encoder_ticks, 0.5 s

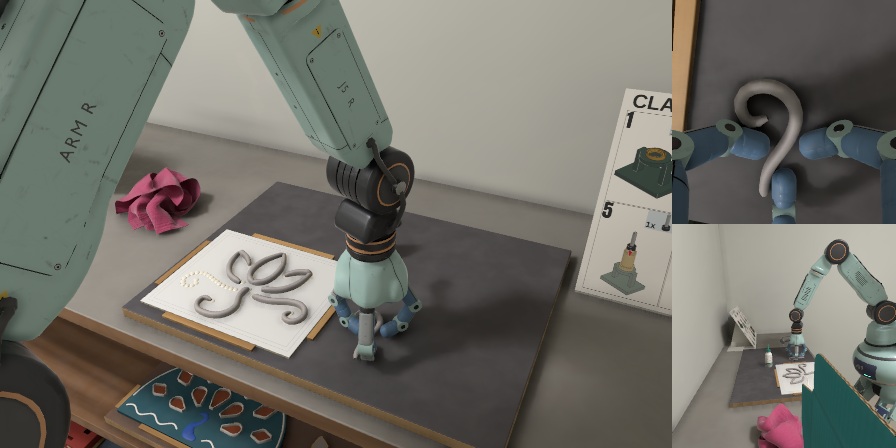R joints 28 28 118 10 26 80, 352 -204 17, 0 0 -100, -45 -89 0, 25, tips 0 -20 133, 18 10 132, -17 10 133. Torso joints 244. Base. Camera -212 -310 575, 81 21 -54, 23 -97 -4
2367,2371,3392,2159,2340,2961,25,0,-20,133,18,10,132,-17,10,133,244,0,0,2048

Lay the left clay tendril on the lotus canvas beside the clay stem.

2367,2372,3392,2159,2339,2961,15,0,-15,133,12,7,132,-12,7,133,244,0,0,2048
